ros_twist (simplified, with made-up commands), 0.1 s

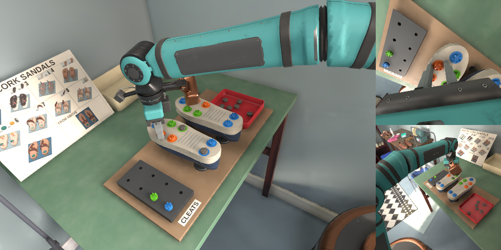R 756 355 118, 0 0 -100, 84 -54 0, 27. Camera 281 603 610, 59 -44 -67, -67 -74 -10

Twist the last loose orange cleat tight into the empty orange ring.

twist: {linear: {x: 0.000, y: 0.004, z: 0.022}, angular: {x: 0.00, y: 0.00, z: 0.00}}
gripper: {position: 0.034}
